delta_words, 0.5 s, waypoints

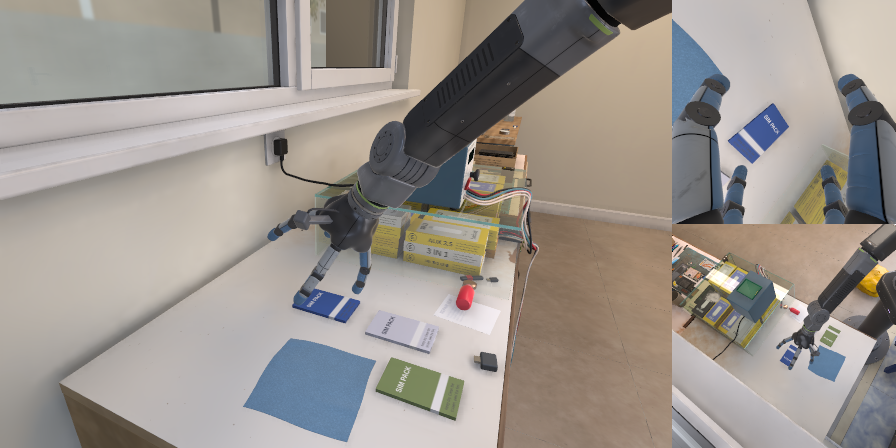R -30 313 588, -49 81 33, 25 -23 94, 150, tips 0 -86 147, 86 0 147, 0 86 147, -86 0 147. Camera 424, 0 38 92, 100 -1 0

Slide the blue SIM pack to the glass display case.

R right 32 down 34 away 20 tipaway 9 ccw 26 tipright 10t500500500i500500500m500500500r500500500
